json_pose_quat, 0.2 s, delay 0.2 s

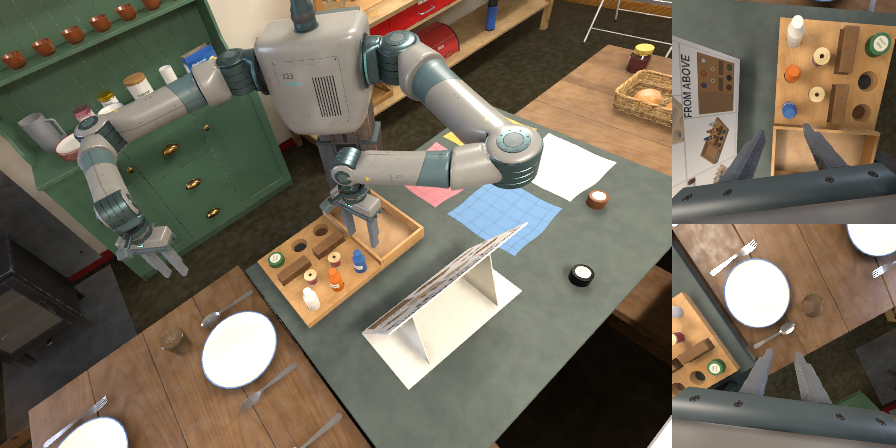R 604 -346 218, 1 0 -100, 19 -98 0, 41. L 416 153 175, 1 0 -100, -47 -88 0, 70. Base. Camera 1026 367 985, -60 -28 -75, -21 96 -19
{"right": {"position": [0.604, -0.346, 0.218], "rotation": [0.000, -0.995, -0.095, -0.003], "gripper": 0.041}, "left": {"position": [0.416, 0.153, 0.175], "rotation": [0.000, 0.971, -0.240, 0.004], "gripper": 0.070}, "base": [0.000, 0.000, 0.000]}

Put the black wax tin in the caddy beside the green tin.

{"right": {"rotation": [-0.001, -0.995, -0.095, -0.003]}, "left": {"position": [0.409, 0.265, 0.186], "rotation": [-0.001, 0.976, -0.219, 0.000]}}
